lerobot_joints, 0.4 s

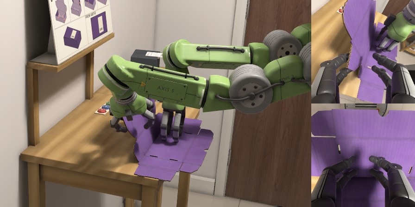R joints -22 -12 68 36 36 -111 -33, 479 -33 838, 0 1 -100, -3 100 1, 30, tips 18 -24 147, 18 22 147, -18 23 147, -18 -23 147. L joints 10 6 48 44 88 -128 64, 557 117 928, 1 -67 -74, -93 -27 23, 42, tips 18 30 147, 18 -28 146, -18 -30 146, -18 30 147. Torso joints 759. Base. Camera 188 1383 1498, 22 -90 -36, -96 -26 6
{"right_j1.pos": -22.1, "right_j2.pos": -12.2, "right_j3.pos": 68.1, "right_j4.pos": 35.7, "right_j5.pos": 36.5, "right_j6.pos": -111.3, "right_j7.pos": -33.3, "right_grip.pos": 24, "right_thumb_x.pos": 18.3, "right_thumb_y.pos": -23.7, "right_thumb_z.pos": 146.8, "right_index_x.pos": 18.4, "right_index_y.pos": 22.3, "right_index_z.pos": 146.9, "right_middle_x.pos": -18.4, "right_middle_y.pos": 23.1, "right_middle_z.pos": 147.0, "right_ring_x.pos": -18.4, "right_ring_y.pos": -23.2, "right_ring_z.pos": 146.7, "left_j1.pos": 10.4, "left_j2.pos": 5.9, "left_j3.pos": 48.0, "left_j4.pos": 44.1, "left_j5.pos": 88.1, "left_j6.pos": -127.9, "left_j7.pos": 64.1, "left_grip.pos": 33, "left_thumb_x.pos": 18.4, "left_thumb_y.pos": 29.8, "left_thumb_z.pos": 146.6, "left_index_x.pos": 18.4, "left_index_y.pos": -28.2, "left_index_z.pos": 146.1, "left_middle_x.pos": -18.4, "left_middle_y.pos": -30.4, "left_middle_z.pos": 146.5, "left_ring_x.pos": -18.4, "left_ring_y.pos": 30.4, "left_ring_z.pos": 147.0, "t1.pos": 759.0, "forward.pos": 0.0, "left.pos": 0.0, "turn_left.pos": 0.0}

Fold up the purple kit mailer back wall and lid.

{"right_j1.pos": -22.1, "right_j2.pos": -11.4, "right_j3.pos": 66.6, "right_j4.pos": 35.1, "right_j5.pos": 35.9, "right_j6.pos": -110.2, "right_j7.pos": -33.9, "right_grip.pos": 26, "right_thumb_x.pos": 17.5, "right_thumb_y.pos": -24.2, "right_thumb_z.pos": 147.5, "right_index_x.pos": 18.4, "right_index_y.pos": 24.6, "right_index_z.pos": 148.5, "right_middle_x.pos": -18.4, "right_middle_y.pos": 27.4, "right_middle_z.pos": 148.6, "right_ring_x.pos": -18.4, "right_ring_y.pos": -22.7, "right_ring_z.pos": 146.8, "left_j1.pos": 9.4, "left_j2.pos": 14.4, "left_j3.pos": 41.8, "left_j4.pos": 36.5, "left_j5.pos": 82.6, "left_j6.pos": -119.8, "left_j7.pos": 71.6, "left_grip.pos": 33, "left_thumb_x.pos": 18.4, "left_thumb_y.pos": 29.6, "left_thumb_z.pos": 146.5, "left_index_x.pos": 18.4, "left_index_y.pos": -27.8, "left_index_z.pos": 146.7, "left_middle_x.pos": -18.4, "left_middle_y.pos": -30.4, "left_middle_z.pos": 146.4, "left_ring_x.pos": -18.4, "left_ring_y.pos": 30.5, "left_ring_z.pos": 147.0, "t1.pos": 758.3, "forward.pos": 0.1, "left.pos": 0.1, "turn_left.pos": 0.0}
